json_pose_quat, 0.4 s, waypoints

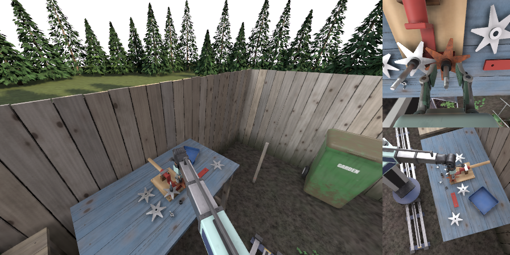R 625 417 86, 0 0 -100, 87 -49 0, 42. Base. Camera 43 192 840, 85 21 -48, 24 -97 0
{"arm": {"position": [0.625, 0.417, 0.086], "rotation": [0.001, -0.864, -0.503, 0.001], "gripper": 0.042}, "base": [0.000, 0.000, 0.000]}

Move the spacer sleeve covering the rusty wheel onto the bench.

{"arm": {"position": [0.625, 0.417, 0.073], "rotation": [0.001, -0.864, -0.503, 0.000]}}
